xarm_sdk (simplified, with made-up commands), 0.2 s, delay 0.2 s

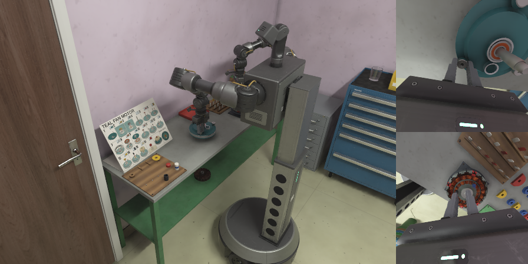R 448 -367 185, 0 0 -100, 73 -68 0, 19. L 455 77 72, 0 0 -100, -13 -99 0, 22. Base. Camera -487 1381 1121, 50 -67 -55, -80 -59 0
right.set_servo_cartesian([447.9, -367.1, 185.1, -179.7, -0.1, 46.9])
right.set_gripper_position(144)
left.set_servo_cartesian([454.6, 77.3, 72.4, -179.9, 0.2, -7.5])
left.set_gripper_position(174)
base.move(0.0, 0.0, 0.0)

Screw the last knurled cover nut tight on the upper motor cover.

right.set_servo_cartesian([448.2, -367.1, 184.6, -179.7, -0.1, 46.9])
left.set_servo_cartesian([456.1, 77.0, 73.2, -180.0, -0.1, -58.2])
left.set_gripper_position(113)
